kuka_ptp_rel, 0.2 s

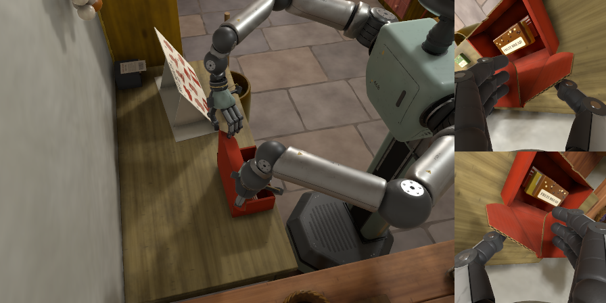R joints 104 32 -106 79 -65 31 17, 619 -118 1042, -3 42 -91, -58 73 36, 58, tips 0 -40 145, 23 37 146, 0 37 146, -23 39 147. L joints 103 35 -103 82 -67 28 19, 613 125 1041, -1 -41 -91, 56 75 -35, 59, tips 0 40 145, 23 -37 147, 0 -37 147, -23 -38 146. Torso joints 767. Base. Camera 796 666 1961, -14 -59 -79, -97 22 1

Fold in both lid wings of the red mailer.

R: PTP_REL {A1 -0.70, A2 2.97, A3 2.23, A4 7.17, A5 2.62, A6 -6.49, A7 11.88}
R: GRIP(58.1)
L: PTP_REL {A1 -1.67, A2 3.04, A3 3.31, A4 6.85, A5 1.67, A6 -6.62, A7 11.68}
L: GRIP(58.2)
